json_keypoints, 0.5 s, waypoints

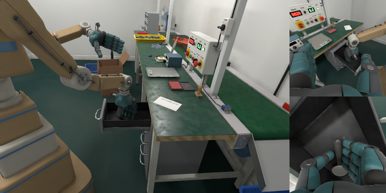R 532 -232 30, -1 -3 -100, 99 16 -1, 27, tips 0 -26 178, 43 27 182, 14 27 182, -14 27 182, -43 27 182. L 639 17 406, 8 -90 -42, -99 -4 -11, 156, tips 0 97 180, 43 -93 183, 14 -93 183, -14 -93 183, -43 -93 183. Camera -87 -872 715, 68 53 -51, 64 -77 5
{"right": {"points": [532.8, -228.0, 149.8, 508.4, -235.2, 30.2, 554.9, -227.9, 29.5], "thumb": [0.0, -25.8, 177.5], "index": [42.7, 27.0, 181.7], "middle": [14.2, 27.1, 181.7], "ring": [-14.2, 27.0, 181.7], "little": [-42.7, 27.0, 181.7]}, "left": {"points": [629.8, 125.6, 455.7, 551.8, 13.6, 396.0, 727.1, 20.4, 415.1], "thumb": [0.0, 96.6, 180.2], "index": [42.7, -93.4, 183.4], "middle": [14.2, -93.4, 183.4], "ring": [-14.2, -93.4, 183.4], "little": [-42.7, -93.4, 183.4]}}

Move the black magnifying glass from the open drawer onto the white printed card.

{"right": {"points": [532.9, -227.8, 149.9, 502.1, -236.1, 30.4, 561.7, -226.7, 29.6], "thumb": [0.0, -34.1, 180.0], "index": [42.7, 32.0, 183.8], "middle": [14.2, 32.1, 183.7], "ring": [-14.2, 32.0, 183.2], "little": [-42.7, 31.5, 183.7]}, "left": {"points": [629.6, 125.7, 455.7, 551.7, 13.7, 396.0, 727.0, 20.5, 415.2]}}
